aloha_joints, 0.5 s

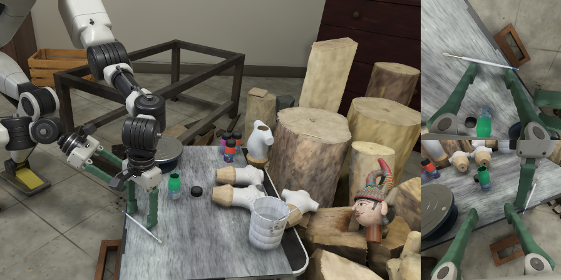R joints 69 7 -76 87 29 -41 25, 653 118 54, 74 43 -52, 50 -86 0, 60. L joints 94 -9 -16 36 -42 -81 -32, 772 70 17, 0 -2 -100, -100 2 0, 62. Torso joints 18. Camera 1297 -396 646, -50 72 -49, 79 60 8
[1.644, -0.165, -0.278, 0.630, -0.731, -1.408, -0.558, 0.50, 1.203, 0.118, -1.332, 1.516, 0.505, -0.720, 0.443, 0.48, 0.018]

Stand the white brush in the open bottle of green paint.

[1.605, -0.220, -0.285, 0.675, -0.541, -1.429, -0.332, 0.50, 1.203, 0.118, -1.332, 1.516, 0.505, -0.720, 0.443, 0.48, 0.018]
